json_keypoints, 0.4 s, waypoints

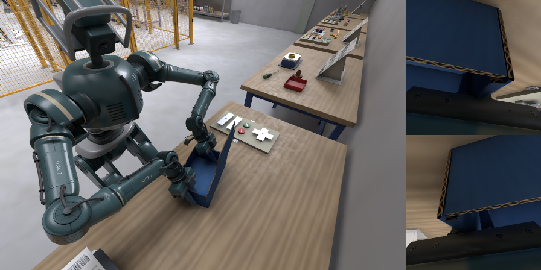R 473 -108 26, 52 1 -86, -6 100 -2, 22. L 464 123 26, 52 3 -85, -5 100 1, 10. Base. Camera 632 -442 697, -29 69 -67, 90 43 5
{"right": {"points": [410.7, -109.0, 128.8, 473.9, -128.5, 26.6, 471.6, -87.1, 25.7]}, "left": {"points": [401.2, 118.7, 128.5, 463.0, 137.6, 26.3, 464.6, 108.1, 26.1]}, "base": [0.0, 0.0, 0.000]}

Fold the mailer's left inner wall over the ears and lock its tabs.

{"right": {"points": [410.4, -109.8, 118.9, 474.9, -129.8, 17.6, 472.7, -88.4, 16.5]}, "left": {"points": [401.2, 117.4, 110.6, 463.8, 145.1, 10.0, 465.6, 104.6, 8.1]}, "base": [0.1, 0.1, 0.000]}
